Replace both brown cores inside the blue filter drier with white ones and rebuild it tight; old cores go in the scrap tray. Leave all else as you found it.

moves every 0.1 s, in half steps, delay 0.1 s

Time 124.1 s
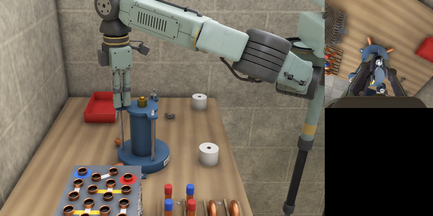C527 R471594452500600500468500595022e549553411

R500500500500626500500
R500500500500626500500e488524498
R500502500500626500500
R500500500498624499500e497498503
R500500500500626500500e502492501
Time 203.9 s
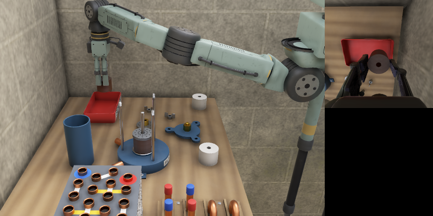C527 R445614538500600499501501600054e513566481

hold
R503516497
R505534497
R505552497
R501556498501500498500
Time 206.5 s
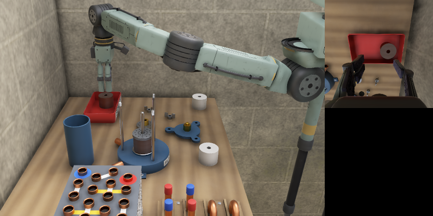C527 R451615526500600500502500600075e513566466

R553446388498504499500e545466389
R556446385500504497500e552468392
R556444385e559470400
R554444383500502497500e563472407
R554444383498504499500e568474414
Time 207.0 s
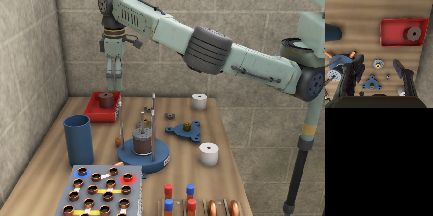C527 R464600498499600500504500600075e526557437

R553448385e571480419
R554452383500504497500e575484424
R556462382e578492427
R556476382500502497500e578500430
R551494391500502497500e577510434
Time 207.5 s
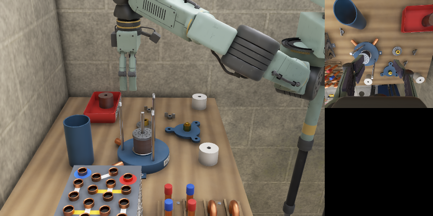C527 R478589468499600500507500600075e545552416

R541510412
R526528441498502499500
R513534472
R505526491
hold
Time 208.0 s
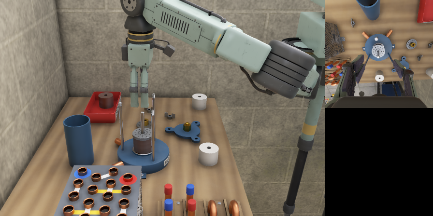C527 R486593452500600500509500600075e558556404

hold
hold
R500522500
R500546500
R500572500e503528487
R497580500
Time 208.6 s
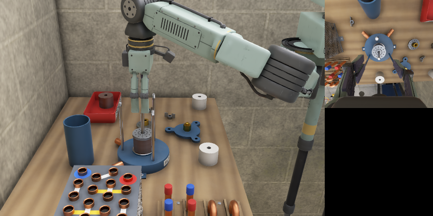C527 R486598451500600500509500600075e558559402

R500580500
R500572500
R500558500
R500540500e502516494
R500518500e501502498
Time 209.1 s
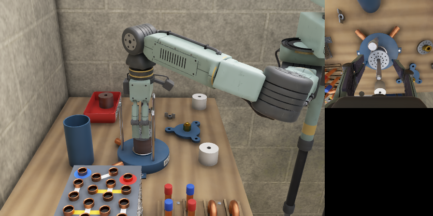C527 R486617451500600500508500600075e558568399

hold
R500500500
R500500500500500500470
hold
hold
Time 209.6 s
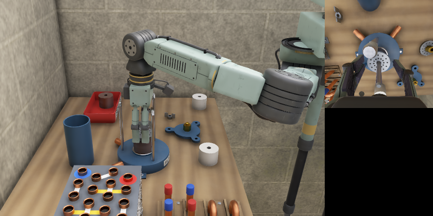C527 R486619451500600500509500600074e559569399

hold
hold
hold
hold
hold
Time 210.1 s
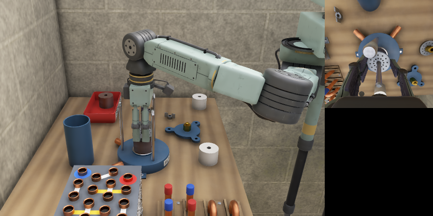C527 R486619451500600500509500600058e559568399

hold
hold
R500476500
R500450500
R500422500e501462511
R500408500e500454516
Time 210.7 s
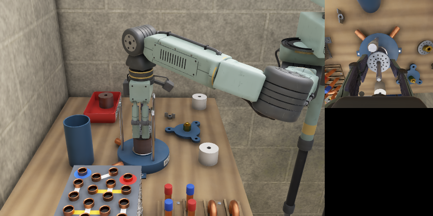C527 R486615451500600500508500600057e559567400

R499400502e499452520
R495406503e493456523
R480422514e480462530
R463446529e463470537
R438474545e439482550
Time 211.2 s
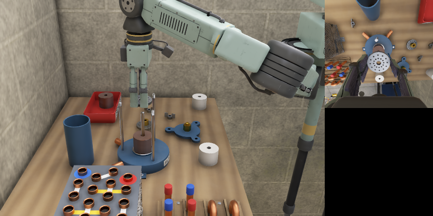C527 R484591452500600500508500600057e557555405

R424494556e427494558
R429502553e435500555
R445504543e451500545
R465504526e474500528
R479508516
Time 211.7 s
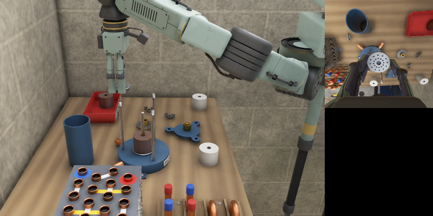C527 R469588464501600500509500600057e541553419

R477526515
R469548524
R458576530
R452598535e461546522
R449612538e460550526
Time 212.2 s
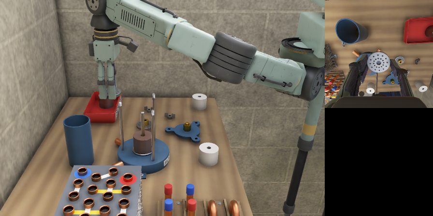C527 R461598470501600500508500600057e534558423

R448618540e458556530
R449612538e459560533
R455604535e464554533
R468578525e478538523
R481554513
